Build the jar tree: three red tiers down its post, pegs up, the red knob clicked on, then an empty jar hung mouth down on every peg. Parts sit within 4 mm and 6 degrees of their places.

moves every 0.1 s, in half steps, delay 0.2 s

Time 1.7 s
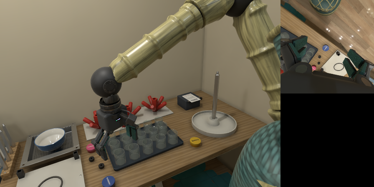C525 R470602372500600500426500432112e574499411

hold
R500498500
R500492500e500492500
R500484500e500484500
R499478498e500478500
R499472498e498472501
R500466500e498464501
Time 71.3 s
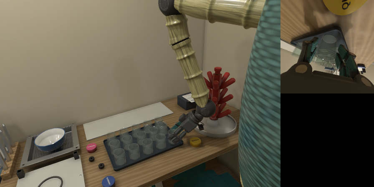C525 R529656449439576521468500405062e531497454

R500498500
hold
hold
hold
R500486500
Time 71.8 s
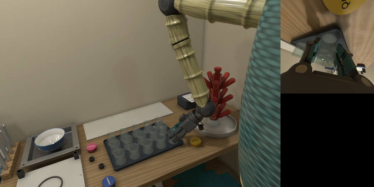C525 R529656449439576521468500405050e531497454

R500470500499498498500
R498446501502496491500
R494428502502494485500
R482422509504490478500e476386422
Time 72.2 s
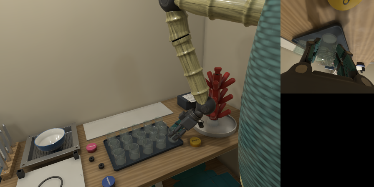C525 R529651449440577520469500405050e532493453

R474426518506486469500e473384402
R466434526507486465500
R462442534507488465500
R462452542505488465500
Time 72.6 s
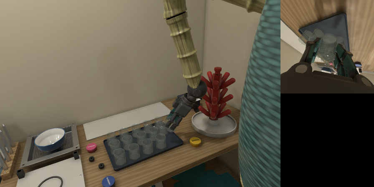C525 R526637451451585519476507403050e527470438

R461462546505488465500
R460470551504490463500
R459478555502490464500
R459484561503490466500
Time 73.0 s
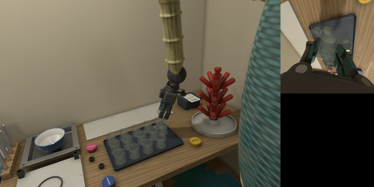C525 R517625461476595519490517402050e528454424

R462492565503490466500
R464500566502490464500
R464506566502492464500
R465514570502492464500
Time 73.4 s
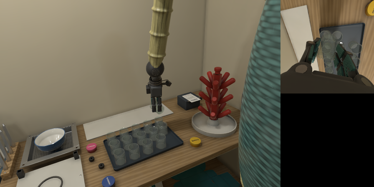C525 R508622475501598520503520402050e535452432

R468520573502492464500
R471528575501492465500
R473536576501492465500
R475542575501492465500
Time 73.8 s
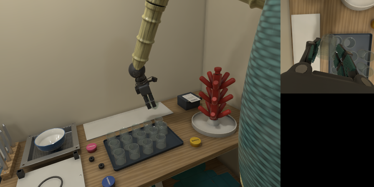C525 R501626491527594521514518403050e534465442

R475548575501490465500
R480554576501490465500
R483560573501490465500
R488562561499492467500
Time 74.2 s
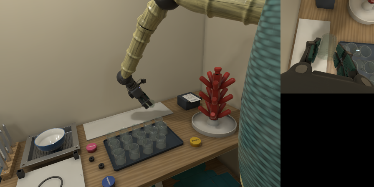C525 R495635508551583522524511404050e527490447

R493560548500492469500
R494554531499492475500
R496550516499494482500
R500544506501496489500
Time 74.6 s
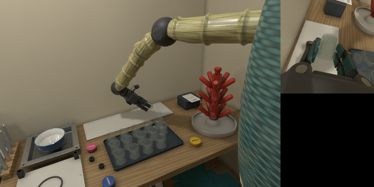C525 R493648521568569523531502405050e522524448

R500540500
R500530500
R502520499500498500500
hold
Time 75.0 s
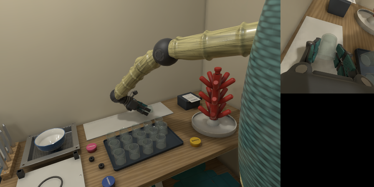C525 R493657522573564525532500405050e522545446

R499502498
hold
hold
R499502498500500500516
hold
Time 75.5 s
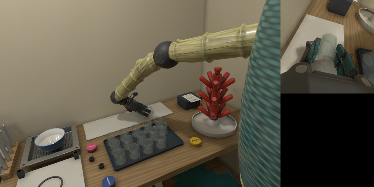C525 R493658522572564526533500406050e523547445

R500502500
hold
R500498500499500502500
R500496500498500507500
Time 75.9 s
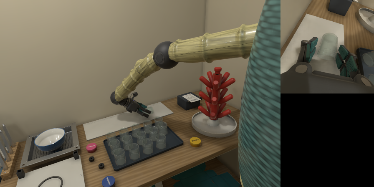C525 R493659522572564526533500406066e523548445

R502496501495500512500
R506498500493500521500
R506498500491502527500
R504498501488502532500e534424547
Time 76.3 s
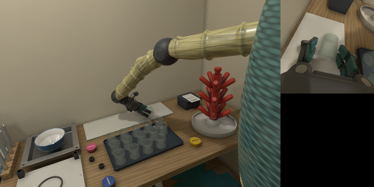C525 R493659522569568524533500406066e523543447

R505498503487500535500
R505498503487500535500
R504498501489500534500
R504498501489500534500
